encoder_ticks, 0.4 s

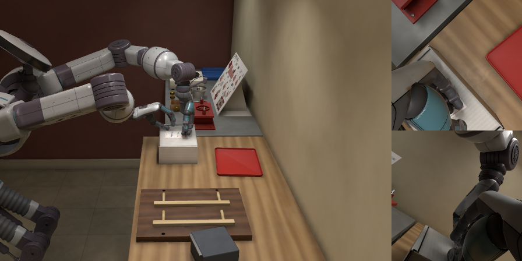R joints 149 14 -118 123 20 -96 122, 739 108 112, 72 1 -69, 69 0 72, 14, tips 22 42 153, 30 76 155, 5 76 154. L joints 145 32 -103 86 112 -81 131, 818 26 123, -10 -72 -69, -14 -67 73, 21, tips 22 -38 153, 30 -78 155, 6 -81 156. Torso joints 285. Base. Camera 740 -1707 866, 6 92 -40, 100 -6 3
3741,2210,701,3449,2271,959,3433,14,22,42,153,30,76,155,5,76,154,3694,2413,876,3024,3320,1130,3544,21,22,-38,153,30,-78,155,6,-81,156,285,0,0,2048

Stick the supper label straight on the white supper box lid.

3740,2224,697,3461,2263,958,3432,17,21,38,153,30,76,155,5,76,154,3691,2415,877,3023,3321,1134,3541,23,22,-38,153,30,-78,155,6,-85,156,285,0,0,2048
